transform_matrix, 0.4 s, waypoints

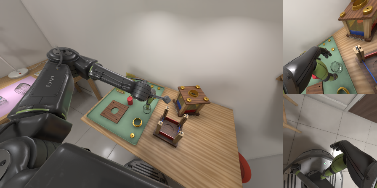R -63 -312 445, 37 52 -77, -37 -67 -64, 96, tips 15 -12 123, 21 106 124, 4 106 125, -13 107 122, -28 104 102. L 433 87 968, 0 0 -100, -100 5 0, 68, tips 15 -5 124, 24 -88 126, 6 -89 125, -10 -41 66, -21 -39 60. Base. Head 19 48. Camera 95 25 1424, 63 22 -74, 32 -95 0
right matrix: 0.849 -0.375 0.372 -0.063 -0.525 -0.672 0.522 -0.312 0.055 -0.638 -0.768 0.445; gripper: 0.096; thumb: 0.015 -0.012 0.123; index: 0.021 0.106 0.124; middle: 0.004 0.106 0.125; ring: -0.013 0.107 0.122; little: -0.028 0.104 0.102
left matrix: -0.045 -0.999 -0.001 0.433 -0.999 0.045 0.001 0.087 -0.001 0.001 -1.000 0.968; gripper: 0.068; thumb: 0.015 -0.005 0.124; index: 0.024 -0.088 0.126; middle: 0.006 -0.089 0.125; ring: -0.010 -0.041 0.066; little: -0.021 -0.039 0.060
base: 0.000 0.000 0.000
head: 0.329 0.837

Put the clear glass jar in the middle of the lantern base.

right matrix: 0.849 -0.374 0.373 -0.063 -0.525 -0.673 0.521 -0.312 0.056 -0.638 -0.768 0.445
left matrix: -0.020 -1.000 -0.004 0.441 -1.000 0.020 0.000 0.102 0.000 0.004 -1.000 0.949; little: -0.021 -0.039 0.059
